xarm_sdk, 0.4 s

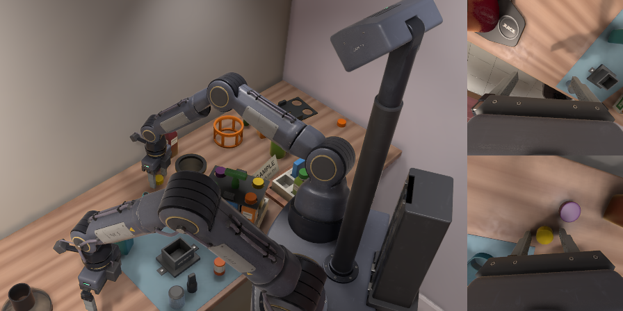R 615 -298 775, 0 0 -100, -16 -99 0, 58. L 498 252 961, 0 0 -100, 0 -100 0, 110. Base. Camera 21 853 2092, 20 -70 -68, -95 -31 4
right.set_servo_cartesian([615.5, -298.0, 774.6, 179.9, -0.1, -9.2])
right.set_gripper_position(445)
left.set_servo_cartesian([498.4, 252.0, 961.2, -179.9, 0.1, 0.0])
left.set_gripper_position(850)
base.move(0.0, 0.0, 0.0)

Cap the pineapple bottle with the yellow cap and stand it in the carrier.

right.set_servo_cartesian([615.9, -297.9, 773.3, 180.0, -0.2, -9.2])
right.set_gripper_position(229)
left.set_servo_cartesian([498.3, 252.1, 961.2, -180.0, 0.1, 0.0])
